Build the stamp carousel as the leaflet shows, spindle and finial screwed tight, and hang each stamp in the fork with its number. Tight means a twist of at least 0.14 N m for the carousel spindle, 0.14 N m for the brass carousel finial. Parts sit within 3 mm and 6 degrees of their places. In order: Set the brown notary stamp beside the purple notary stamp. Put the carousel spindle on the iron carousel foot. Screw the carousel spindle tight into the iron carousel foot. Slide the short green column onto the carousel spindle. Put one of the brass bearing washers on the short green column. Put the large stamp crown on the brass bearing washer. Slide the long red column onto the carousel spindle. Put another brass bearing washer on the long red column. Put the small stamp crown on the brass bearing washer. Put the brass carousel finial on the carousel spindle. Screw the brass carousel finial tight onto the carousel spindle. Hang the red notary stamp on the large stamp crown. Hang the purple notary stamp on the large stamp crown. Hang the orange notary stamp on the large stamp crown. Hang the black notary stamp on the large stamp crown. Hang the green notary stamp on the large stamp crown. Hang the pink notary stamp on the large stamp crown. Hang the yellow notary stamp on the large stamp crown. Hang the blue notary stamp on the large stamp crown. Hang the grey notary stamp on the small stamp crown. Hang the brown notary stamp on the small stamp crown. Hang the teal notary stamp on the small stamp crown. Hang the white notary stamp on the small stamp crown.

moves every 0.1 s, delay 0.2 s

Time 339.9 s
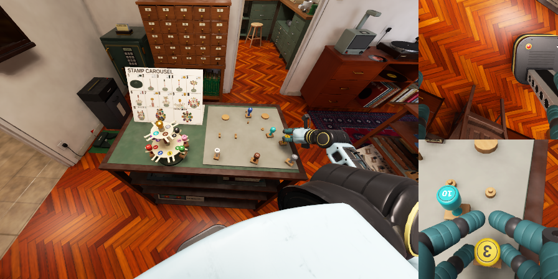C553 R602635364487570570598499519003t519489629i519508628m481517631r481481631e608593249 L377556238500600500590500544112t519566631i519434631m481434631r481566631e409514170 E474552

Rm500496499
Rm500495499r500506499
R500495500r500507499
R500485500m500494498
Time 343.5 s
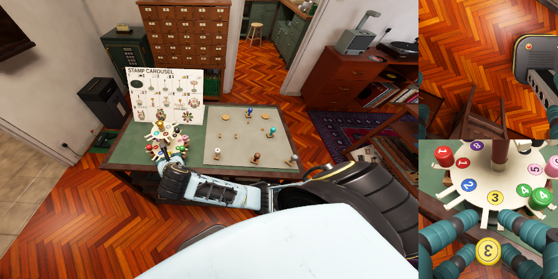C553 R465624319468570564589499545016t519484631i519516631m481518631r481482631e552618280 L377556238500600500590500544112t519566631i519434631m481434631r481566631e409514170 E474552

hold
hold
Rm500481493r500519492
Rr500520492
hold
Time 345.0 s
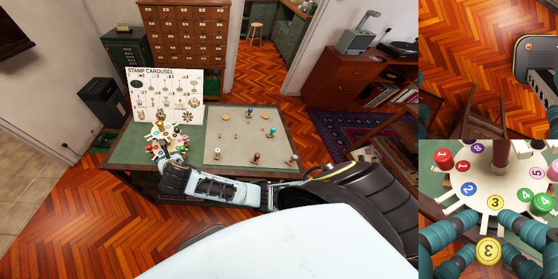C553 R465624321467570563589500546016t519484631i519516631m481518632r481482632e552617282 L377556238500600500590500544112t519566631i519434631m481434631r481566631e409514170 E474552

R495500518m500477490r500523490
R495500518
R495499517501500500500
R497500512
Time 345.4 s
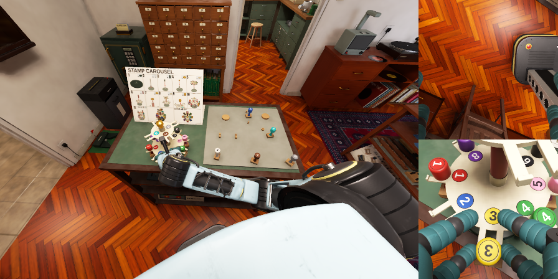C553 R463624326467571562588500547016t519484631i519516631m481518632r481483632e551617283 L377556238500600500590500544112t519566631i519434631m481434631r481566631e409514170 E474552

R500500506501499500500m500476490
R505501504500494500500r500524489
R509501504500487500500m500476489e523497511
R513501505500481500500
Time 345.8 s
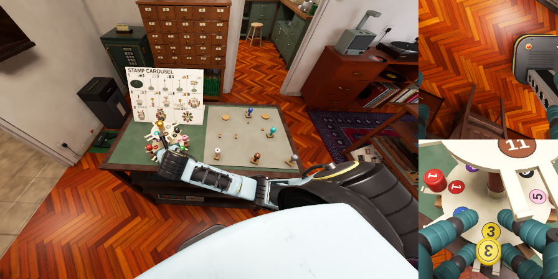C553 R462624330466570563588499548016t519484631i519516631m481518632r481483632e550616285 L377556238500600500590500544112t519566631i519434631m481434631r481566631e409514170 E474552

R515500507500478500500m500475489
R515499508500476500500r500525489
R514499509500476501500r500525488
R514499510500476500500m500475488
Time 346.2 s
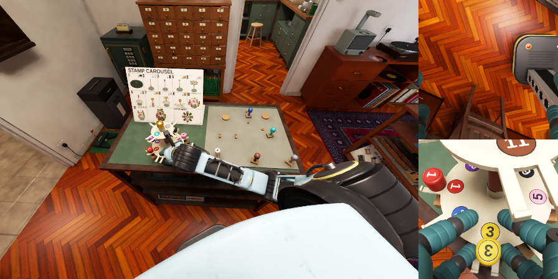C553 R465625332454571554576499565016t519484631i519516631m481518632r481482632e559615289 L377556238500600500590500544112t519566631i519434631m481434631r481566631e409514170 E474552

R513499511500476500500
R513500512500475500500m500474488e531479522
R512500513500476501500r500526488e528478522
R510499513499477501500
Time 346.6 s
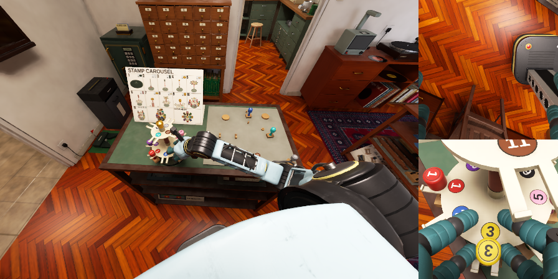C553 R468625334442571541557499582016t519484631i519516631m481518632r481483631e571611294 L377556238500600500590500544112t519566631i519434631m481434631r481566631e409514170 E474552

R508499511499480501500r500526487
R506501507m500473487
R504503503500495500500t500494500i500506500m500479489r500521489
R502503500t500487500i500513500m500487491r500513491
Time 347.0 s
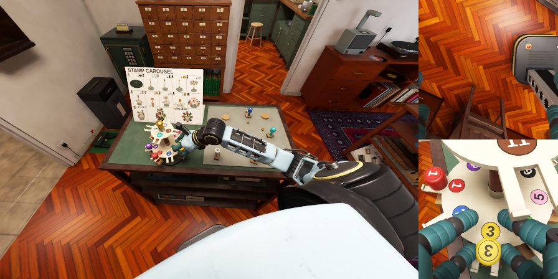C553 R471625338433570522531500595016t519484631i519516631m481518632r481483631e579604301 L377556238500600500590500544112t519566631i519434631m481434631r481566631e409514169 E474552

Rm500489492r500511492
Rm500491493r500509493
R501500499m500493495r500507495
Rm500495497r500505497
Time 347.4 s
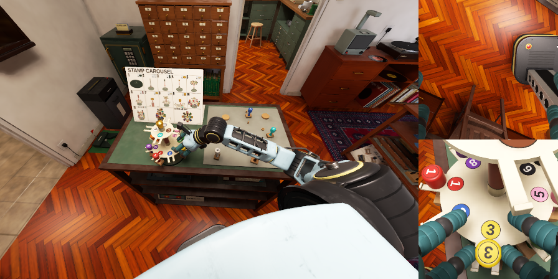C553 R472626339432570521529500596038t519472631i519526631m481518629r481482629e580602302 L377556238500600500590500544112t519566631i519434631m481434631r481566631e409514170 E474552

Rm500497498r500503498
Rm500498500r500502500
Rm500500501r500500501
Rm500502501r500498501
Rm500503502r500497502
Rm500505502r500495502
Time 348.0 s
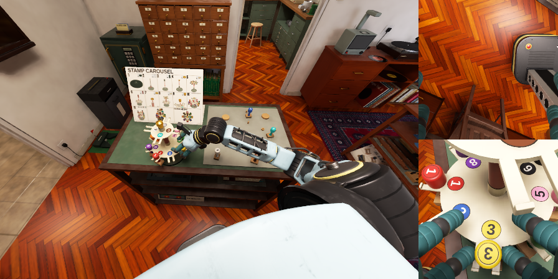C553 R472626339432570521529500596042t519471631i519529631m481520628r481480628e580603302 L377556238500600500590500544112t519566631i519434631m481434631r481566631e409514170 E474552

Rm500507502r500493502
R502499499m500507502r500493502
R509494497
R517488495i500499500m500501501r500499501
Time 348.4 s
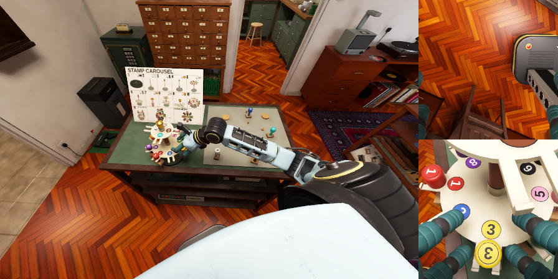C553 R472626339432570521529500596042t519471631i519529631m481525630r481475630e580603302 L377556238500600500590500544112t519566631i519434631m481434631r481566631e409514169 E474552

R525482496500501500500t500504499i500494499m500494499r500506499
R531480502500503500500t500503500i500497500m500498500r500502500
R533486524500510500500t500503500i500495499m500495499r500505499
R534493548500516500500i500501500m500502500r500498500
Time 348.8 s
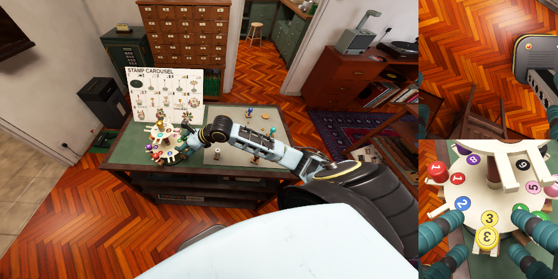C553 R478622338432570521530500595038t519472631i519527631m481525631r481474631e584601301 L377556238500600500590500544112t519566631i519434631m481434631r481566631e409514169 E474552

R535499565500521500500
R538500570500523500500
R543501570501524500500t500499500
R548501567501524500500e506491504
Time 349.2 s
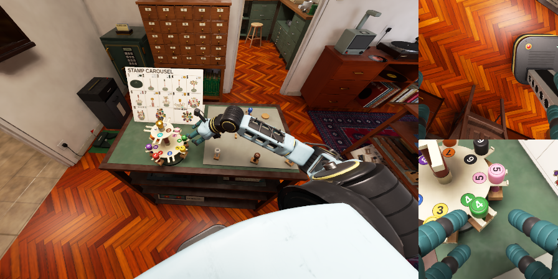C553 R489620354437571533546500589035t519474631i519526631m481525631r481474631e590597301 L377556238500600500590500544112t519566631i519434631m481434631r481566631e409514170 E474552

R552501564501523500500
R556501561501523499500
R559501558501523499500
R562501555501523499500
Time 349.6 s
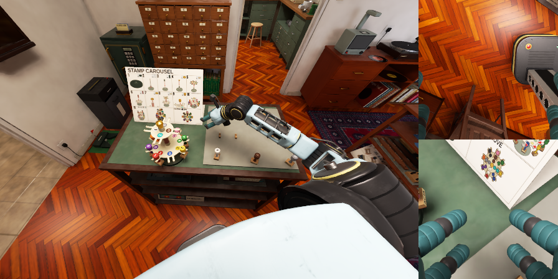C553 R505620377448571548568500573037t519473631i519526631m481526631r481474631e592594302 L377556238500600500590500544112t519566631i519434631m481434631r481566631e409514169 E474552

R565500552501523500500
R568501548501522500500e506491503
R571501544500522500500
R573501540500522499500
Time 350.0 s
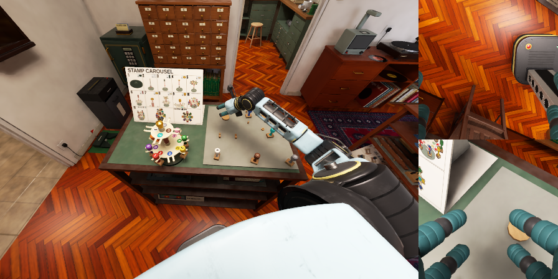C553 R523621394461571559583500556037t519473631i519526631m481526631r481474631e593592303 L377556238500600500590500544112t519566631i519434631m481434631r481566631e409514169 E474552

R574501536500521499500
R571502532501520499500
R559505524501517499500
R544509517501513499500
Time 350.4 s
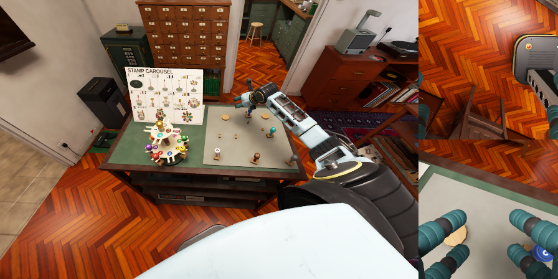C553 R551621410478571567595500531037t519473631i519526631m481526631r481474631e595589304 L377556238500600500590500544112t519566631i519434631m481434631r481566631e409514169 E474552

R525508509
hold
hold
hold
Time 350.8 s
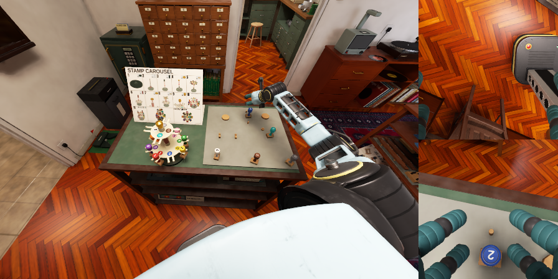C553 R565624416487571570598500518037t519473631i519526631m481526631r481474631e595588305 L377556238500600500590500544112t519566631i519434631m481434631r481566631e409514169 E474552

hold
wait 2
R500499498
hold
hold
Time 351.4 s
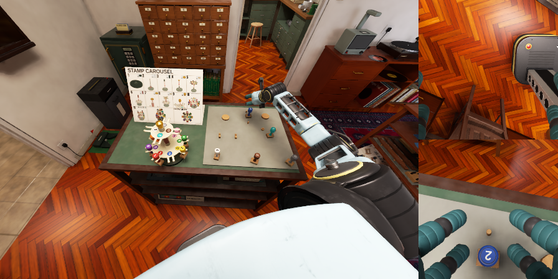C553 R565624416488570570599499517037t519473631i519526631m481526631r481474631e595588305 L377556238500600500590500544112t519566631i519434631m481434631r481566631e409514169 E474552

hold
R500506499
R500514499500500501500
R501521499
R501522499e496505500
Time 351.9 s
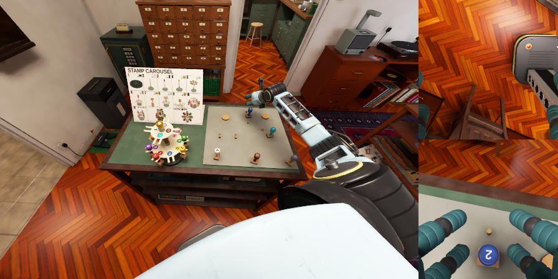C553 R565625416488570570599499517037t519473631i519526631m481526631r481474631e595588305 L377556238500600500590500544112t519566631i519434631m481434631r481566631e409514169 E474552

R500520499e496504500
R500516499e497503500
R500510499
hold
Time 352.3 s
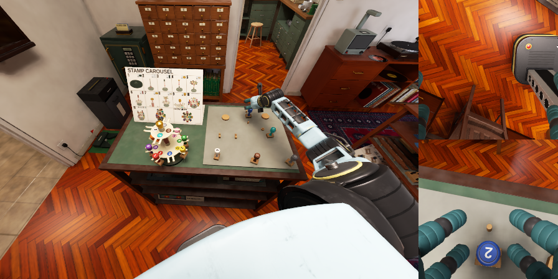C553 R565632416488571570599500517037t519473631i519526631m481526631r481474631e594590304 L377556238500600500590500544112t519566631i519434631m481434631r481566631e409514169 E474552

hold
Rt500505500i500495500m500495500r500505500
Rt500501500i500499500m500499500r500501500
Rt500504499i500493499m500493499r500507499
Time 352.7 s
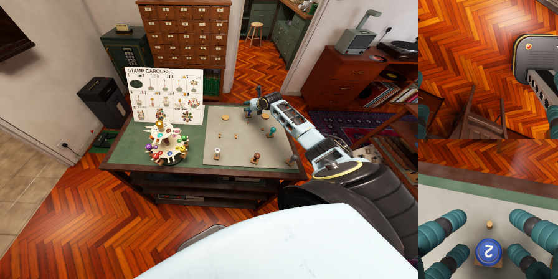C553 R565635416488570570599500517037t519473631i519526631m481526631r481474631e593591304 L377556238500600500590500544112t519566631i519434631m481434631r481566631e409514169 E474552

Rt500504500i500496500m500496500r500504500
hold
Rt500503501i500497501m500497501r500503501
Rt500504501i500496501m500496501r500504501
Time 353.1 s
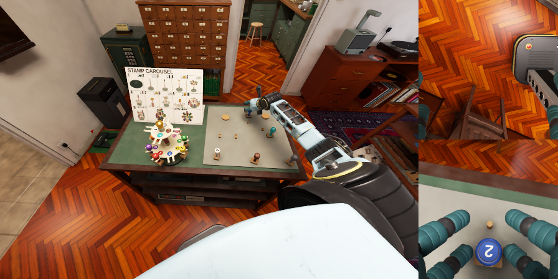C553 R565635416488570570599500517028t519477630i519522630m481522630r481478630e593591304 L377556238500600500590500544112t519566631i519434631m481434631r481566631e409514169 E474552

Rt500504500m500496500
Rt500502499i500497499m500496499r500503499
Rt500504498i500493497m500492497r500508497
Rt500504498i500491496m500489496r500511496
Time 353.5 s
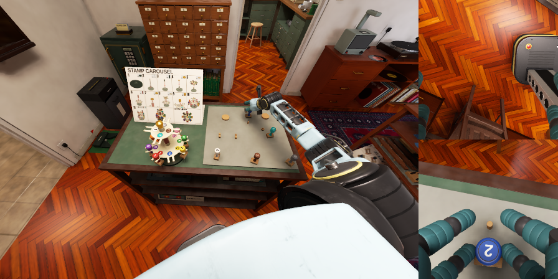C553 R565634416488570570599500517020t519482631i519518631m481519632r481481632e593591304 L377556238500600500590500544112t519566631i519434631m481434631r481566631e409514169 E474552

Rt500504498
Ri500496498r500510496
hold
hold
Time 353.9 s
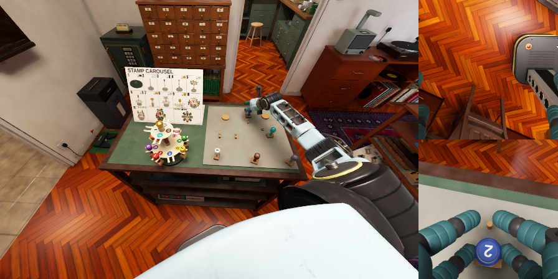C553 R565635416488570570599500517008t519486629i519510628m481518631r481481631e593591304 L377556238500600500590500544112t519566631i519434631m481434631r481566631e409514169 E474552

R500488499
R497479496
R480478486500499500500
R460485474500498500500
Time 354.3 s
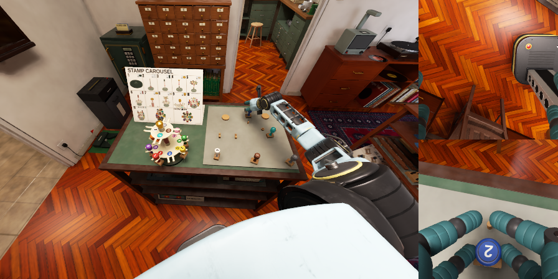C553 R565634416488570570599500517005t519487628i519509627m481518631r481482631e593591304 L377556238500600500590500544112t519566631i519434631m481434631r481566631e409514169 E474552

R442492464500496500500
R432495458500495500500e494513492
R430496453500495500500e492515492
R431497449500495500500e489516492
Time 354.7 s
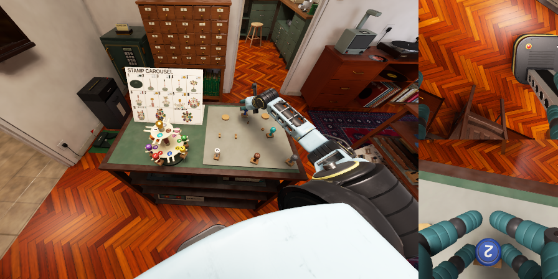C553 R554628409487570570598500519005t519487628i519509627m481518631r481482631e594592302 L377556238500600500590500544112t519566631i519434631m481434631r481566631e409514169 E474552

R434497444499495501500e488518491
R437497440499494501500e487518490
R441497436499494501500e487518488
R445497433500494500500e486518487
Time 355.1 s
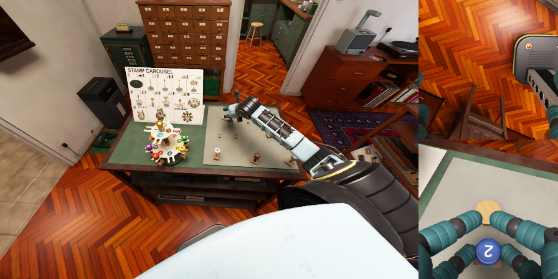C553 R531627393483570569597499525005t519487628i519509627m481518631r481482631e592597299 L377556238500600500590500544112t519566631i519434631m481434631r481566631e409514169 E474552

R448497431500495500500e483519487
R449497430500495500500e480520487
R450497429499495501500e475520487
R450497429499495501500e471520487
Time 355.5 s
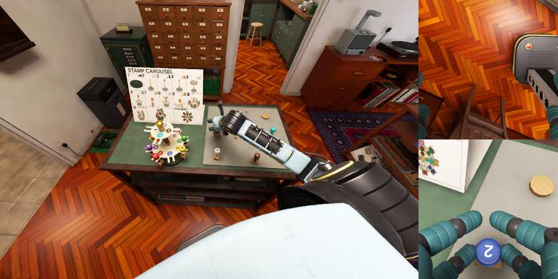C553 R511626371479570568595499531005t519487628i519509627m481518631r481482631e587603295 L377556238500600500590500544112t519566631i519434631m481434631r481566631e409514169 E474552

R450497429499494501500e466520486
R450497430500494500500e462520486
R450496430500494500500e458519484
R450496430500495500500e455517484
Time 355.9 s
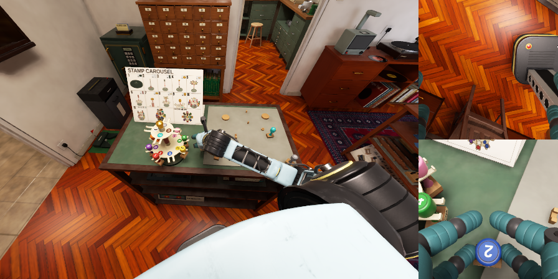C553 R494625347474571566593500536005t519487628i519509627m481518631r481482631e578610290 L377556238500600500590500544112t519566631i519434631m481434631r481566631e409514170 E474552

R450496435499495500500e452513484
R451497446499495501500e452509486
R459497474
R471498501500497501500
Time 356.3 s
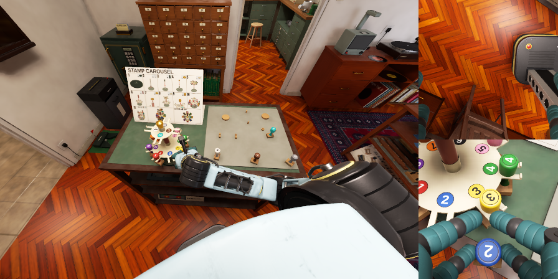C553 R477624324471571564591499542005t519487628i519509627m481518631r481482631e563616285 L377556238500600500590500544112t519566631i519434631m481434631r481566631e409514170 E474552

R484499513
hold
hold
hold
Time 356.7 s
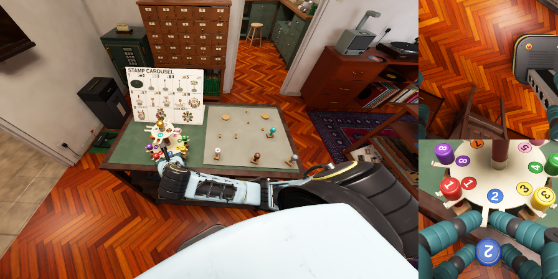C553 R465624319469571563589500545005t519487628i519509627m481518631r481482631e552617284 L377556238500600500590500544112t519566631i519434631m481434631r481566631e409514170 E474552

R502499499500500500500
hold
hold
R500501507
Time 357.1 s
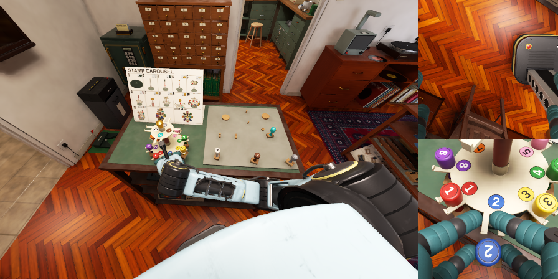C553 R464624320468571563589500545005t519487628i519509627m481518631r481482631e552617284 L377556238500600500590500544112t519566631i519434631m481434631r481566631e409514170 E474552

R499502513500501500500
R497501517
R496500518
R495499518e495496510
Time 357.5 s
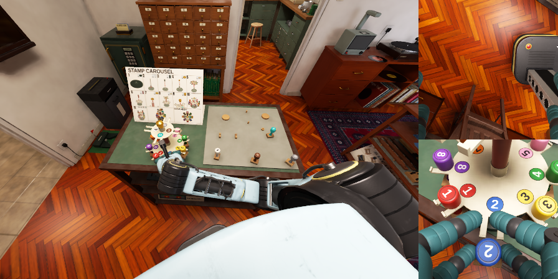C553 R464624322468571563589500545005t519487628i519509627m481518631r481482631e551616285 L377556238500600500590500544112t519566631i519434631m481434631r481566631e409514170 E474552

R495500517
R497503512
R499506507
Rt500496501i500505502m500495498r500505498
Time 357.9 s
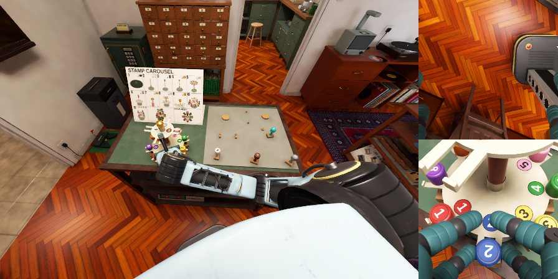C553 R462624328469571563590500544005t519487628i519509627m481518631r481482631e550615287 L377556238500600500590500544112t519566631i519434631m481434631r481566631e409514170 E474552

Rt500489502i500513503m500504499r500496500
R501501500t500485502i500519503m500510500r500490500
Rt500487502m500511501r500489501
R501500500i500511501
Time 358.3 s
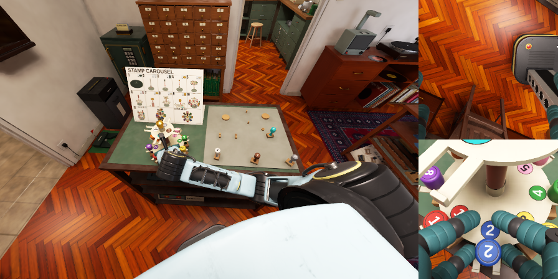C553 R462626330469571563590500544013t519484629i519513629m481519631r481481630e550615288 L377556238500600500590500544112t519566631i519434631m481434631r481566631e409514170 E474552

Rm500504500r500496500
Rr500499500
hold
hold
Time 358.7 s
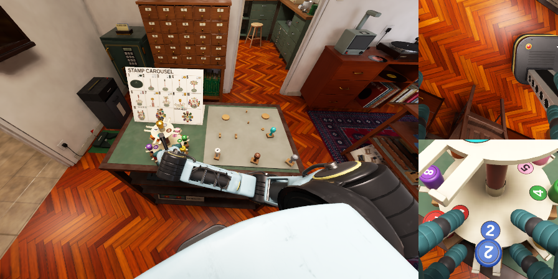C553 R462626330469571563590500544041t519471631i519528631m481529631r481471631e550615288 L377556238500600500590500544112t519566631i519434631m481434631r481566631e409514170 E474552

hold
hold
R502500500
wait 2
R506495491
R510492483
R513489476
R515488475t500501500e507503494
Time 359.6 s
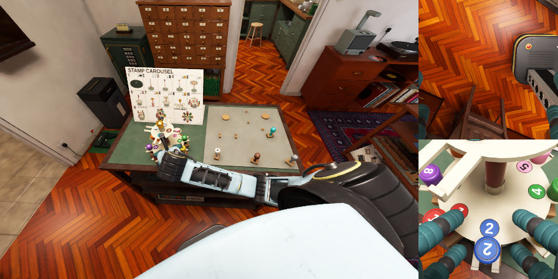C553 R462626329469571563590500544042t519471631i519529631m481529631r481471631e550615287 L377556238500600500590500544112t519566631i519434631m481434631r481566631e409514170 E474552

R520486476499499499500t500504499i500495499m500494499r500506499e510502496
R526485483496497498500t500503500i500497500m500497500r500503500e515501499
R533490510492494496500t500503499i500495499m500495499r500505499e521497508
R539496539489492494500t500499500i500501500m500501500r500500501e527492518
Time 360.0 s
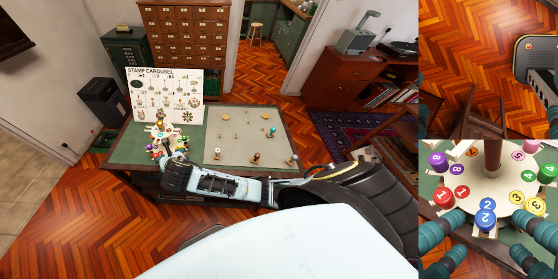C553 R468621321468571563589500545038t519473631i519528630m481527631r481473631e553616285 L377556238500600500590500544112t519566631i519434631m481434631r481566631e409514170 E474552

R546500559489490493500t500499500i500500501m500501500r500499500e534487524
R552500564490490494500t500499501i500501501m500501501e539484523
R559499560493490496500
R564499554496491497500
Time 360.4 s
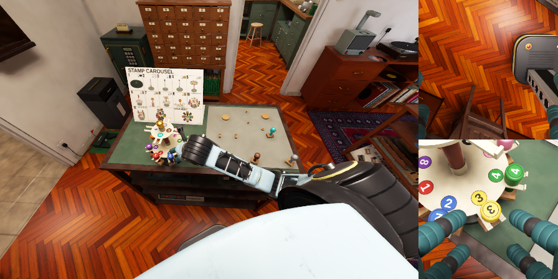C553 R481621333468580550584500554037t519473631i519526631m481526630r481474631e562614290 L377556238500600500590500544112t519566631i519434631m481434631r481566631e409514170 E474552

R569499548499491498500
R572500544500492500500
R575500539502492501500
R577500534503492502500
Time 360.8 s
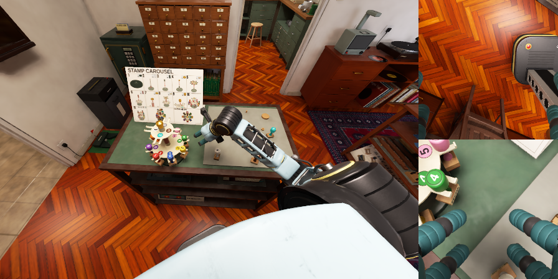C553 R502621351465584542577500563037t519473631i519526631m481526631r481473631e579608293 L377556238500600500590500544112t519566631i519434631m481434631r481566631e409514169 E474552

R579500528505492503500
R581499522506492505500
R583499514507492507500
R584499507508493508500
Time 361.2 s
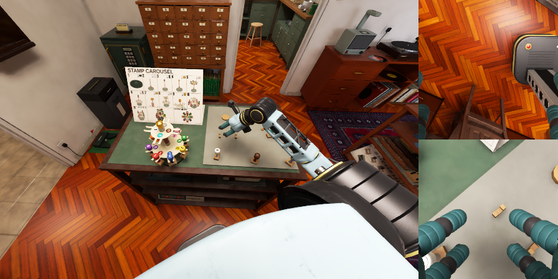C553 R528621363458581541570501571037t519473631i519526631m481526631r481473631e597601286 L377556238500600500590500544112t519566631i519434631m481434631r481566631e409514169 E474552

R585501497510493510500
R584501489511493511500
R582502477511492513500
R578502468512492515500
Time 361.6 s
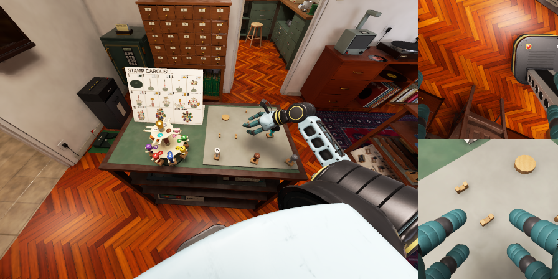C553 R556621365445572544563501578037t519473631i519526631m481526631r481473631e605598271 L377556238500600500590500544112t519566631i519434631m481434631r481566631e409514170 E474552

R572503457512492518500
R566503448513492519500
R560504442513492520500
R553505441512492520500
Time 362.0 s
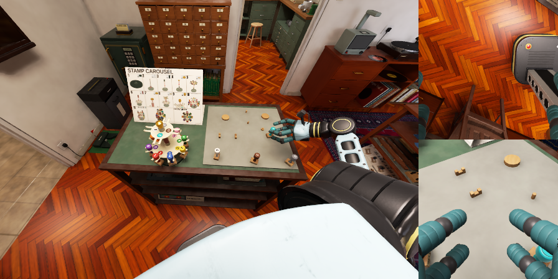C553 R582620354430554547555500583037t519473631i519526631m481526631r481473631e603601256 L377556238500600500590500544112t519566631i519434631m481434631r481566631e408514170 E474552

R541508450509493517500
R528511463506495513500
R514510479503496508500
R505507490501498504500
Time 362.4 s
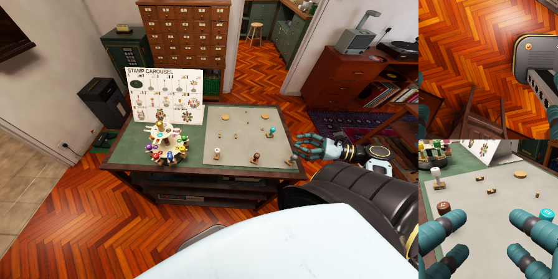C553 R600621336417531547549499587037t519473631i519526631m481526631r481473631e600602250 L377556238500600500590500544112t519566631i519434631m481434631r481566631e408514170 E474552

hold
hold
hold
hold
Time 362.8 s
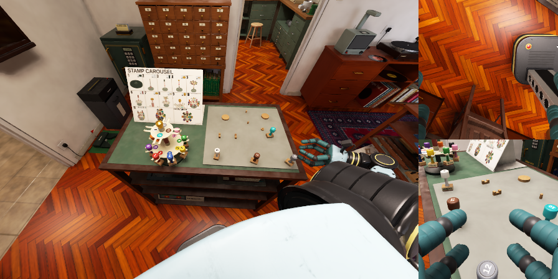C553 R602623332415525546547499588037t519473631i519526631m481526631r481473631e599602250 L377556238500600500590500544112t519566631i519434631m481434631r481566631e409514170 E474552

hold
hold
R499501501
R498501501
R499501500
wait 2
